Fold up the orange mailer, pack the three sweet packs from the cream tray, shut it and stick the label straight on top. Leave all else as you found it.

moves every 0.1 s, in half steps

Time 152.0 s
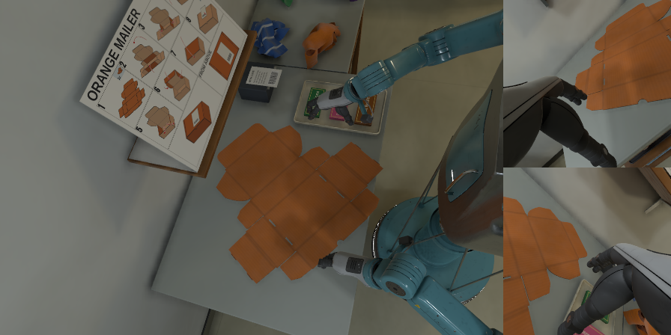C563 R512737395500600500405500532096t515488623i521606624m504606625e589715430 L513747289500600500595500468096t515512623i521394624m504394625e588715233

hold
B497504501
B490513502
B480524504
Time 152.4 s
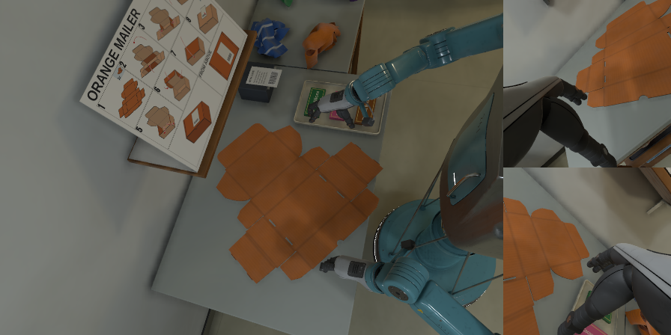C563 R513738391500600500405500532096t515488623i521606624m504606625e589715428 L514747284500600499595500468096t515512623i521394624m504394625e589715230

B472534507
B467541508
B466542508
B469539507
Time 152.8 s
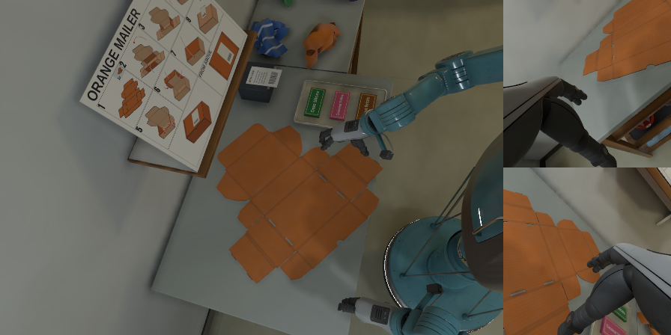C563 R520737366500600500404500530096t515488623i521606624m504606625e595715407 L524747260500600500596500470096t515512623i521394624m504394625e599715209

B475531506
B483521504
B493508502
hold
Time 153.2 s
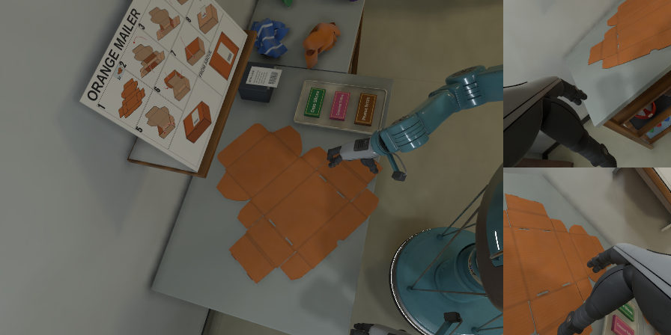C563 R523737355500600500404500529096t515488623i521606624m504606625e598715394 L528747249500600500596500471096t515512623i521394624m504394625e605715197

hold
hold
hold
hold
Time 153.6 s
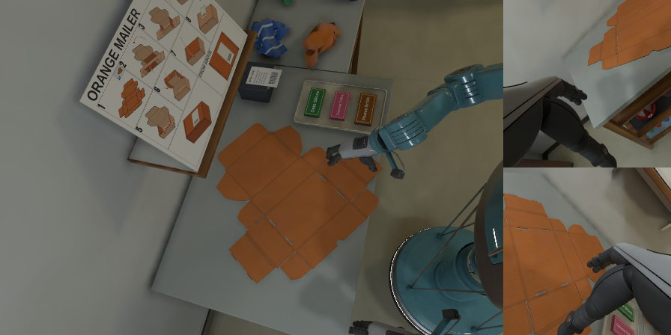C563 R523737356500600500404500529096t515488623i521606624m504606625e598715395 L528747250500600500596500471096t515512623i521394624m504394625e605715198

hold
hold
Rt500497499i500504498m500501499
Rt500490495i500512494m500508496
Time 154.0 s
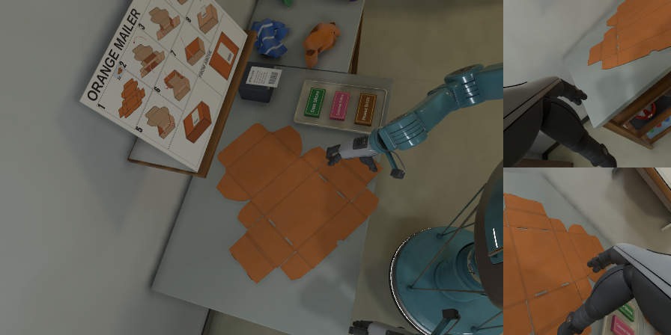C563 R523737356500600500404500529096t515486623i521606624m504607625e598715395 L528747250500600500596500471096t515512623i521394624m504394625e605715198

Rt500482490i500517490m500516490
Rt501481487i500521485m500519487
Rt503485488i500516487m500512490
Rt503492492i500511490m500510492
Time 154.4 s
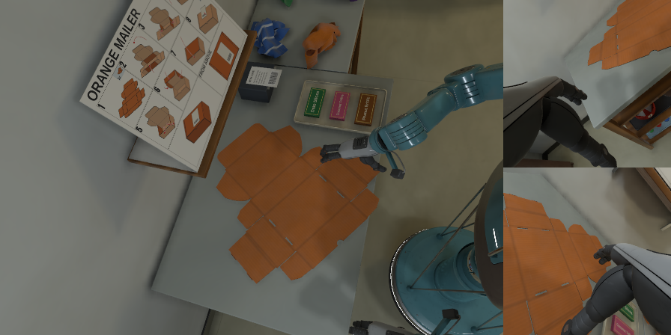C563 R523737356500600500404500529096t517465609i521627610m504626612e598715395 L528747250500600500596500471096t515512623i521394624m504394625e605715197

Rt501497496i500504495
Rt497499498
Rt497500499m500501499 Lt512506498i501493497m500491499
Lt517515493i502489495m500484496
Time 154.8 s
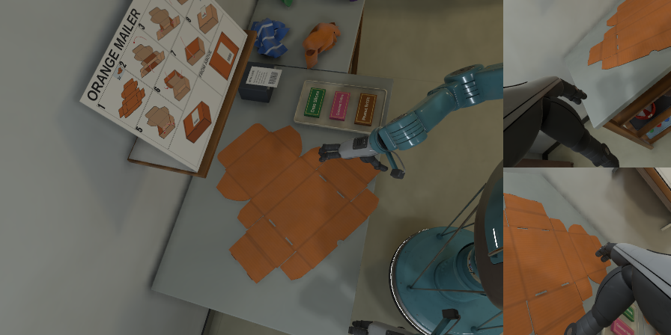C563 R523737356500600500404500529096t515464606i521629607m504631608e598715395 L528747250500600500596500471096t522515622i522392623m504389625e605715197

Lt516519490i501489495m500485496
Lt515515490i501490495m500488496
Lt514508493i501491495
Lt516502494
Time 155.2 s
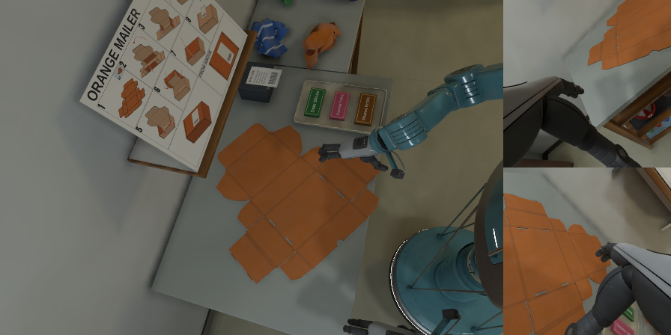C563 R523737356500600500404500529096t515464606i521629607m504630608e598715395 L528747250500600500596500471096t542531612i523381618m504374620e605715197

Lt517501494m500499500
Lt515501493i500497498
Lt512500495
Lt513499494
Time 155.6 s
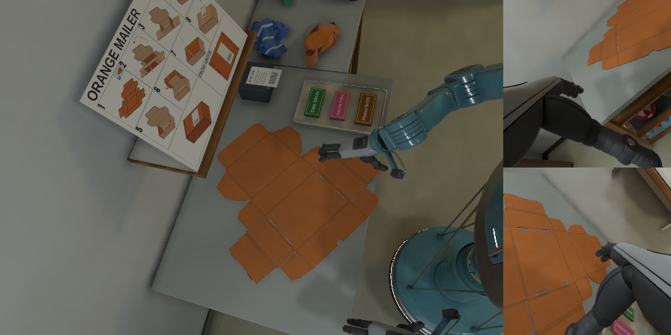C563 R523737356500600500404500529096t515464606i521629607m504630608e598715395 L528747250500600500596500471096t561531605i523380617m504373620e605715197

Lt511499495
Lt513498493
Lt513498492
R500500502 L496498504t514498490
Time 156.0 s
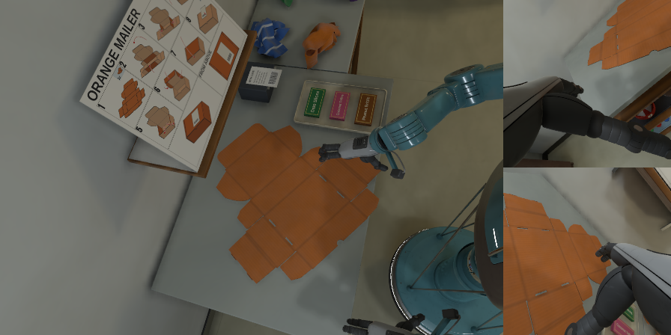C563 R523737356500600500404500529096t515464606i521629607m504630608e598715395 L528746250500600500596500471096t578528596i523380617m504373621e605715197

R506496512500502498500 L467490529506494496500t512497491
R511492524498504498500 L432480560514488494500t512497490
R513492532498506498500 L412474580518484492500t510497491
R515492534498506496500 L410472582518484490500t509497492
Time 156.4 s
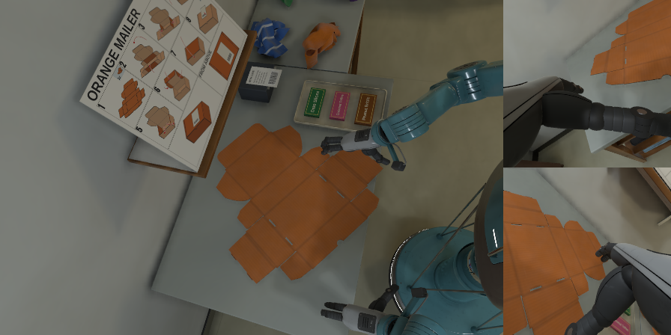C563 R525736362502600499405502532096t515464606i521629607m504630608e600714397 L513742263504599510598498480096t592525584i523380617m504373621e589722208

R517490532498506496500 L412470580518484492500t509496492
R517490532500506496500 L412470580518484492500t509496491
R515492532500506496500 L412472582518486492500t510495487
R515492532498506496500 L412472582518486494500t510496485
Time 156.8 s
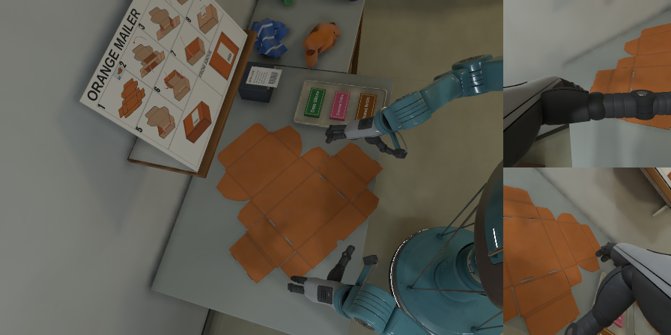C563 R529734369504600498407505536096t515464606i521629607m504630608e603713401 L495736281509597523599493490096t605517573i523380617m504373621e568724227

R515490532498506498500 L412472580516484494500t509496485
R515490532498506498500 L412472580516484494500t507496488
R515492532498506496500 L414472580518484494500t507495485e428456562
R515492532500506496500 L412472580518484494500t507494483e423442538
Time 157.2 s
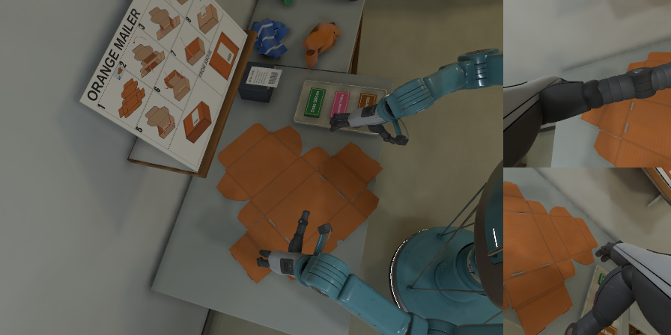C563 R532732376506600497409507540096t515464606i521629607m504630608e607712405 L476730298511593536599488501096t615509556i523380617m504373621e551717243

R515490532500506496500 L412474578518484494500t506494483e421430530
R515490532498506496500 L412474578520482493500t505494482e427420534
R515492532498506496500 L412474580520482493500t503495484e433412544
R515492530498506496500 L414476574518484494500e446410563
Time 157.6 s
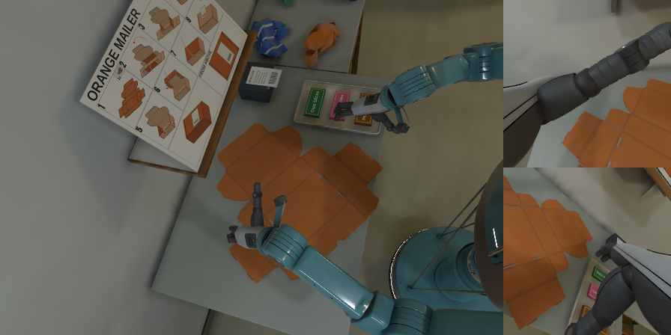C563 R535730382509600495411510544096t515464606i521629607m504630608e610710409 L457724316512586549598481510096t622498535i523379617m504373621e535700251

R509494520500504498500 L443484546512490498500
L477494519
L496502500502498502500
hold
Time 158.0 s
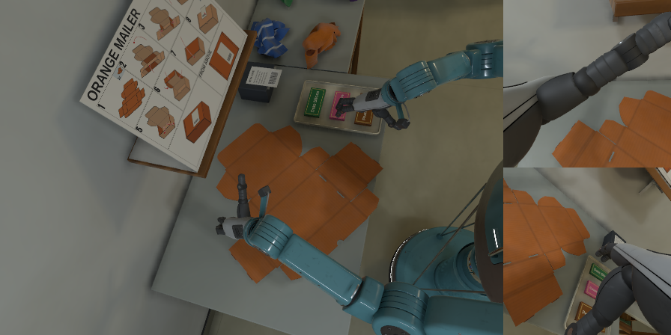C563 R536729384509599495411510545096t515464606i521629607m504630608e611709410 L452723320511584553597480513096t622499532i523379617m504373621e531692258

hold
hold
hold
R500500500 L500502500
hold
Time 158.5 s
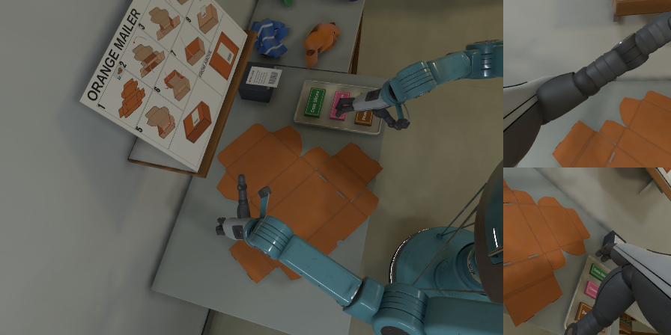C563 R536729384509599495411510545096t515464606i521629607m504630608e611709410 L452723320510584553597480513096t622499532i523379617m504373621e532692258

hold
hold
R500504500 L500502500
R500514500e498518498 L500514500e500518506
R500530500e496540492 L500532500e502540510
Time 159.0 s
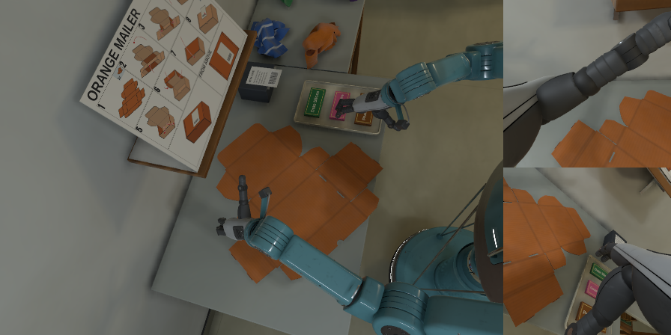C563 R536732384509599495411510545096t515464606i521629607m504630608e611710410 L452725320510584553597480513096t622499532i523379617m504373621e532693258

R500544500e498554490 L498546502e502554510
R498552500e500558488 L498552502e502558510
R500552500e500556490 L500552500500500498500e502558508
R500544500e496552494 L500546498e498556506
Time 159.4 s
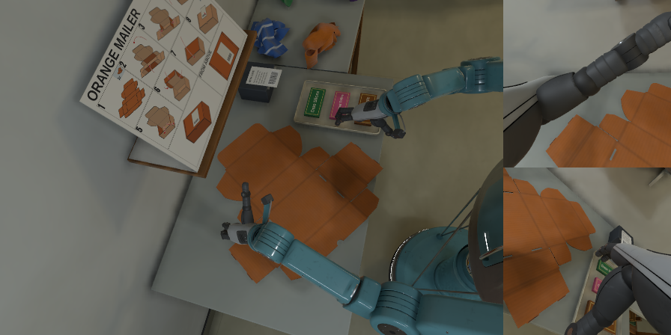C563 R536742384509599495411510545096t515464606i521629607m504630608e611722408 L452736320511584553597479513096t622499532i523379617m504373621e532706260

R500540500500500498500e494550496 L500538500e498554504
R500538500e494550496 L500538502e498554504
R500540500e496550496 L500540502e498554504
R500542500e496552494 L500542500e498556504
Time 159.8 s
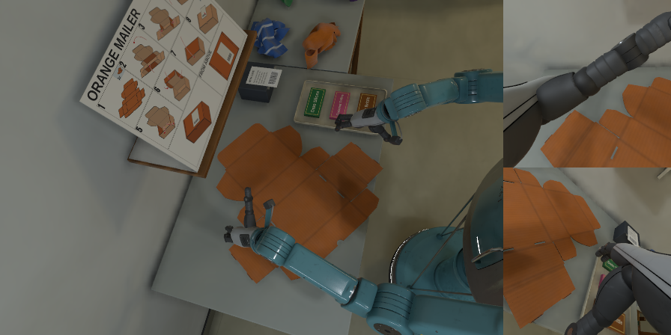C563 R536751384510599495411511545096t515464606i521629607m504630608e610733407 L452745320511584553597479513096t622499532i523379617m504373621e532717261

R500542500e496554494 L500540500e500558506
R500538500e496554494 L500536500e498558506
R500528500500500502500e490552494 L500528500e498556508
R500512500e490538492 L500512498500500502500e500538508
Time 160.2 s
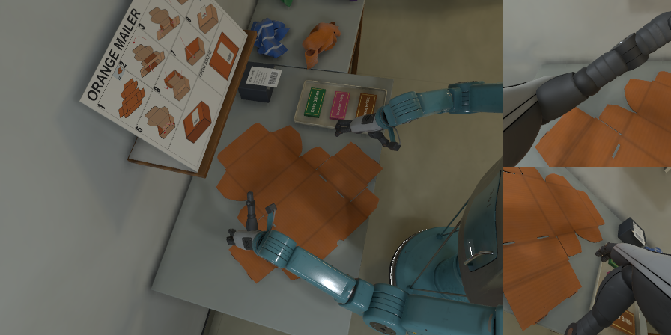C563 R536758384509599495411511545096t515464606i521629607m504630608e609744405 L452752320511584553597479513096t622499532i523379617m504373621e531729263

Re494516492
hold
hold
hold
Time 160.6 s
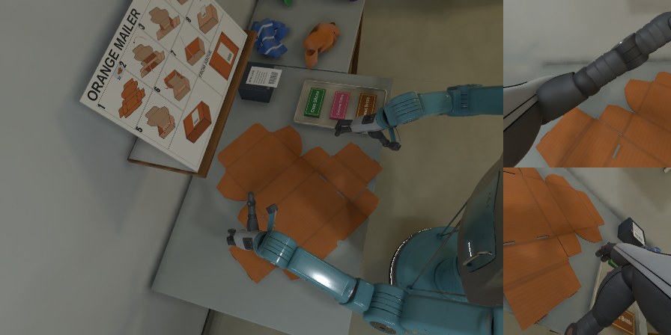C563 R536758384509599495411510545096t515464606i521629607m504630608e608746404 L452752320510584553597480513096t622499532i523379617m504373621e531731263

R500508500 L498508504
R498532502 L490530516e494494500
R496558506 L481556527e492486506
R496572508 L475572531500498500500e491480520
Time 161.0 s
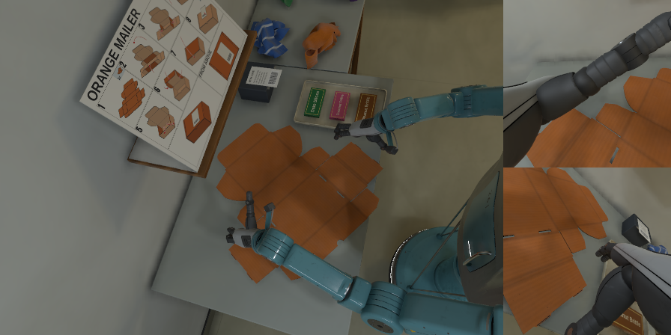C563 R535766385509599495411511545096t515464606i521629607m504630608e612747404 L449760324511584553597480513096t622499532i523379617m504373621e530730264

R498568506 L475566531e491476530
R500544504 L485542520
L494516508
hold
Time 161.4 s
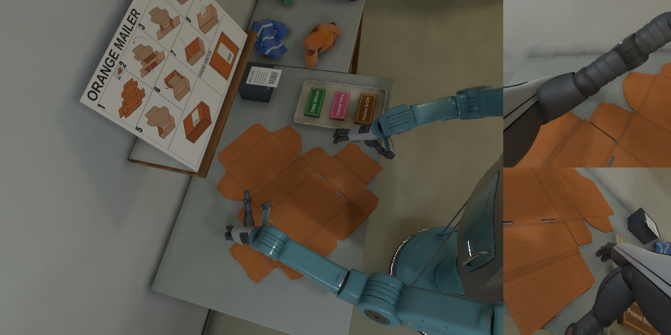C563 R535774386509599495411511545096t515464606i521629607m504630608e616749403 L447767327510584553597480513096t622499532i523379617m504373621e529726268

hold
R502512496 L502514498
R504526494 L504526494
R504532494 L506532492
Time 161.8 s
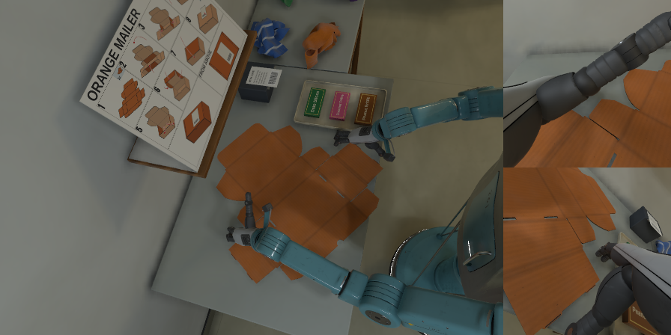C563 R536777385509599495411511545096t515464606i521629607m504630608e617749402 L447770327510584553597480513096t622499532i523379617m504373621e530727268

R504528494 L508528490
R506518494 L521516477502502498500
R510512494500498498500 L535508459504506496500
R510508496m501498502 L541506451506506494500m496502501e524548435
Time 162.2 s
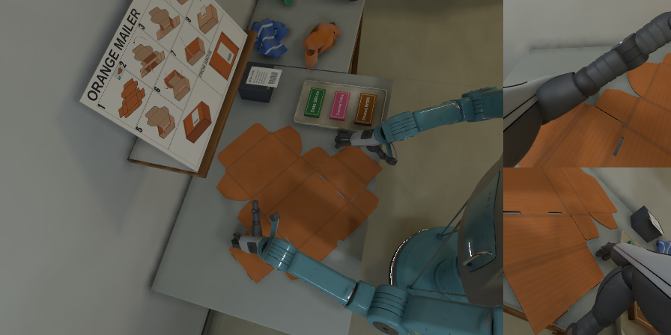C563 R537779384508600496411508545096t515464606i521630607m503634606e620750402 L452772321511583555597480510096t622499532i523379617m507371620e533734262

R510506496498498496500m501496503 L543504449508506492500m494504502e516534420
R510506496498496496500m501494503 L545502449508508488500m492507503e512524420
R510506496m501493504 L545500449510510484500m491509504e514518434
R510506498498496496500m501493504 L543500449513510480500m491510504e515516446
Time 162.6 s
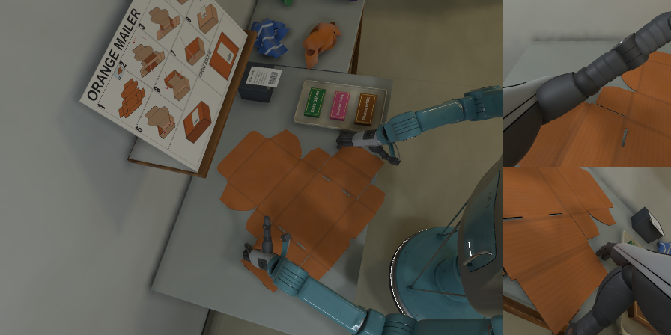C563 R538779384508600497410508543096t515464606i521630607m504634606e622749402 L461771311519578560597475503096t622499532i523379617m503373621e537740247

R510506500498496496500m501492504 L543500449513510476500m492510504
R508506502498494496500m500492505 L545502449513512474500
R506506504498494496500m500492505 L545502449511512474500m495506503
R506506502498494494500m500492505 L545502449511512472500m496503501
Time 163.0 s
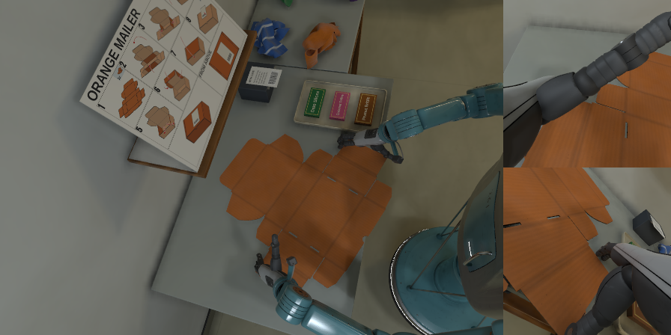C563 R539779385507600497408508539096t515464606i521630607m505632607e623749404 L470768301533569564593463492096t622499532i523379617m503377622e540743237

R504506502496496494500m499491505 L545502451509512470500m497499500
R504508502496496494500 L545502451509512472500m496496498
R504508502498494496500m499491505 L545502451507512472500m495494497
R506508500498494494500 L545502451505516474500m493496497
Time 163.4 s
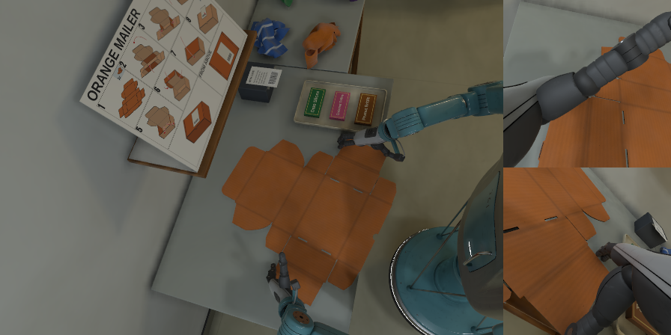C563 R539779385507600497407508536096t515464606i521630607m504631607e624748405 L478766292547559566586452482096t622499532i523379617m507371620e543743230

R504508498498496494500m500492505 L545504453503518478500m490499499
R504508496498496494500m500492505 L547506453500522482500m488505502
R504510494498494494500 L549508453500524484500m487511505
R504510492496494494500m501492505 L553510457498520486500m487516507
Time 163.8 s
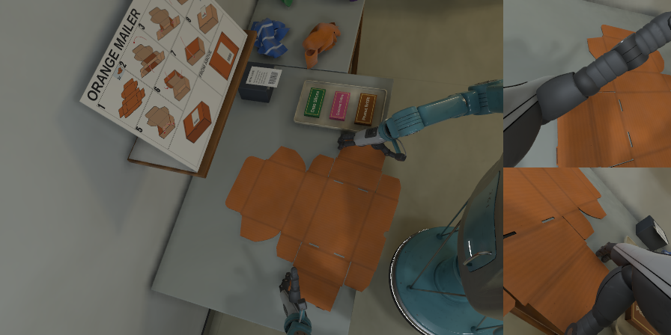C563 R540779385507600498406508533096t515464606i521630607m502630608e624747406 L489765282562553558577446466096t622499532i523379617m504372620e545742224

R504510492496494494500 L557510460496516488500m488518507
R504510490496494494500m504492505 L561510464496512490500
R506510488498494494500 L557510468m493503501
R506510490498494492500m505492504 L539510479m498488496
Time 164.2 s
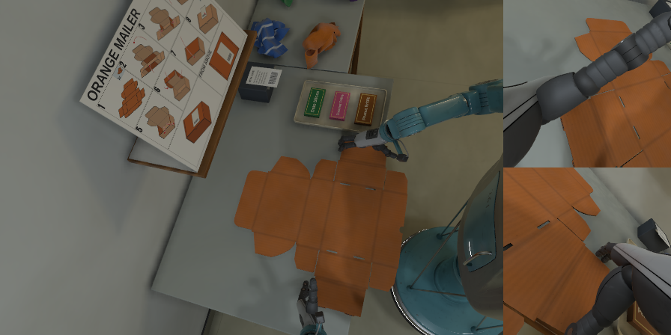C563 R540779384507600498405507530096t515464606i521630607m502630609e625747406 L500765275566552554574445462096t622499532i523379617m500386625e552744216

L516508490496502492500m504479491
Rm505493504 Lm507480491
Lm508480490
R502508496 Lm504481489
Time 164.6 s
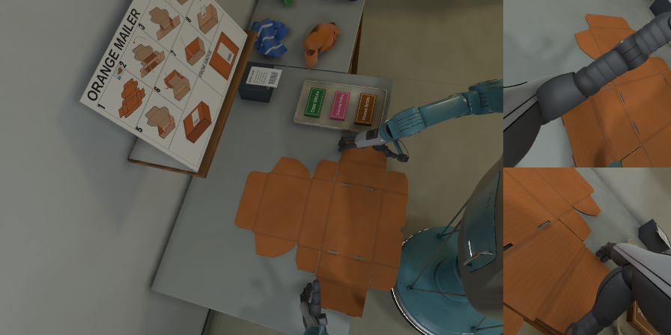C563 R540779384507600498405507530096t515464606i521630607m504629609e625747406 L502765274567551553573443462096t622499532i523379617m512370619e553744215

R502498496496498494500e498494492 L500494502m496483489e498484496
R502480496m503495503e500484482 L500474500500500498500m486490493e498460488
R502462498e501472476 L500458500m485502500e496444488
R502454500m499503498e501466478 L500454500m492513507e496440490
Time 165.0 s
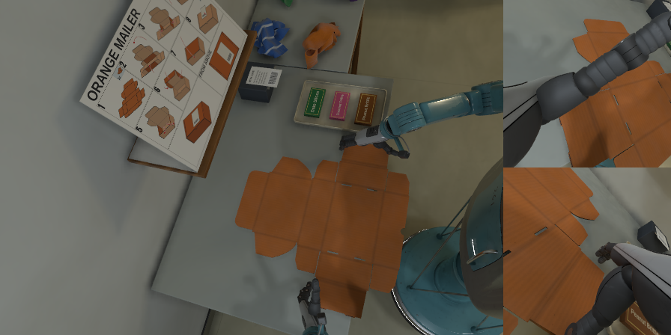C563 R540773383509600497405510529096t515464606i521630607m507624612e625744403 L502759274568551553573443462096t622499532i523379617m499362613e553737213

R500462500m497505497e503468478 L500462500m502512508e498444494
R500476502m497505497e503480478 L500476500m505508506e500460494
R500492500e502496484 L500494500m505504503e498480496
hold
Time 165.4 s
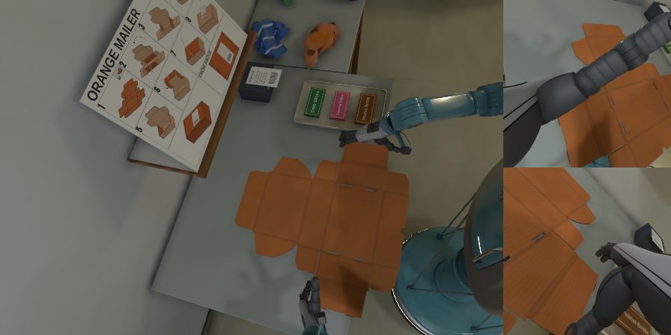C563 R541769383510599497405511528096t515464606i521630607m504630609e626740398 L502755274568550553572443462096t622499532i523379617m503373621e553729212

Rm500501499
hold
hold
R495502458502498504500 L484500500506490486500
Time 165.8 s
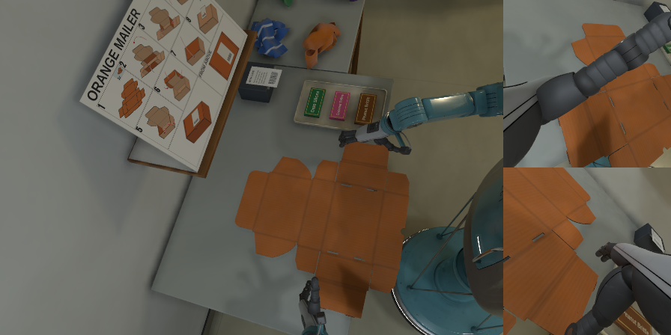C563 R541769383510599497405510529096t515464606i521630607m504630608e626740398 L501755274568551553573443462096t622499532i523379617m504373621e553729212

R492504414504494510500 L468500499515478472500
R491504394504492512500 L462502499519472467500
R491504396504492512500 L464502501519472467500
R491506398502492512500 L466502503519474467500
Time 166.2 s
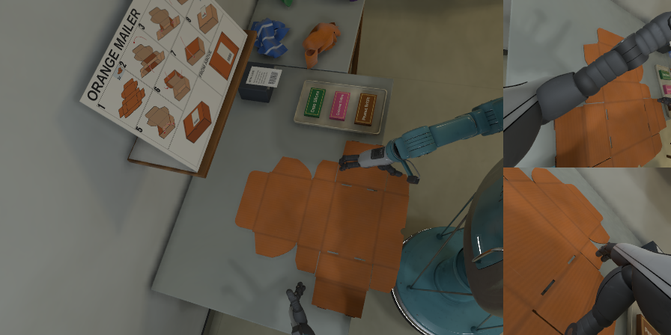C563 R538770361501600500403501523096t515464606i521630607m504630608e624745388 L493754275565524572563430467096t622499532i523379617m504373621e549729216

R489506398502492514500 L464500501519474467500
R491508400504492512500 L464502501519472467500
R492514410502492512500 L466502501519472469500
R496530440 L468502503519472469500
